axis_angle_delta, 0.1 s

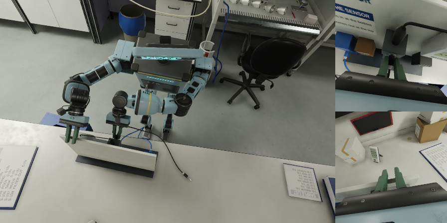R 661 -320 295, 84 0 -54, -1 -100 -1, 20. L 560 -152 202, 59 -2 -81, -1 -100 1, 16. Base. Camera 916 91 1123, -52 -1 -85, -17 98 10

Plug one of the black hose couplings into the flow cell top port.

right position: -0.1 0.0 -0.2; rotation: 0.18 0.98 -0.09 0.5; gripper: 2.0
left position: 1.1 0.0 0.0; rotation: -0.16 -0.94 0.32 0.5; gripper: 0.0
base: 0.0 0.0 0.0
